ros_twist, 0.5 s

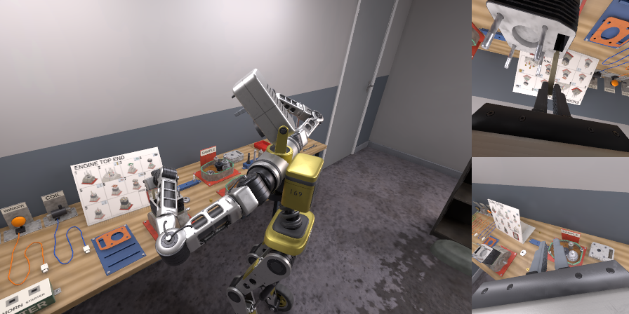R 405 -347 449, 80 17 -57, 20 -98 -1, 14. L 521 211 259, 72 -31 -62, 39 92 -1, 11. Base. Camera -201 860 893, 39 -79 -47, -88 -47 4

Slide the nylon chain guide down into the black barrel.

right_twist: {linear: {x: 0.000, y: 0.000, z: 0.000}, angular: {x: 0.00, y: 0.00, z: 0.00}}
right_gripper: {position: 0.014}
left_twist: {linear: {x: 0.000, y: 0.000, z: -0.091}, angular: {x: 0.00, y: 0.00, z: 0.00}}
left_gripper: {position: 0.001}
cmd_vel: {linear: {x: 0.000, y: 0.000}, angular: {z: 0.000}}
